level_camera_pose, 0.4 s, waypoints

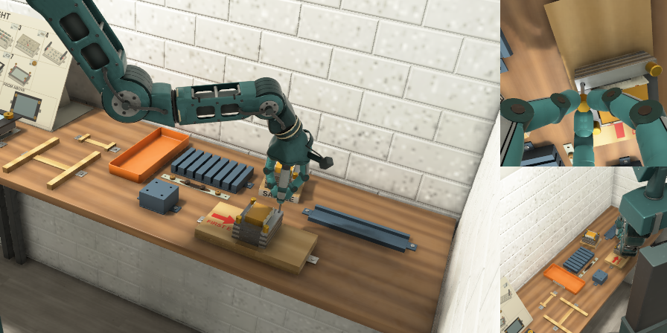R 134 678 1014, -3 100 -2, -94 -3 -35, 8, tips 0 -12 153, 11 6 153, -11 6 153. Base. Camera 794, 5 52 85, 100 -9 0
R533670504497600498406497465008t500500500i500500500m500500500 B500500500

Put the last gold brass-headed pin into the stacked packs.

R533672504497600498406497465000t500508496i490494495m509494495
